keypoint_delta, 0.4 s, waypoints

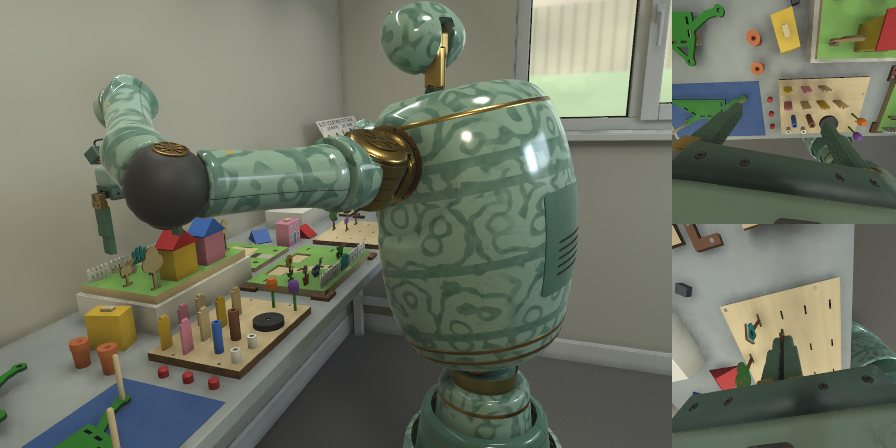R 79 337 1561, 0 100 0, 92 1 -39, 3. L -322 213 791, 0 100 0, 62 0 79, 110. Base. Camera 420, -1 25 97, 100 5 0

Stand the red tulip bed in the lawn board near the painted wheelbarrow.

R436499354504500498496500501 L500500500 B500500500
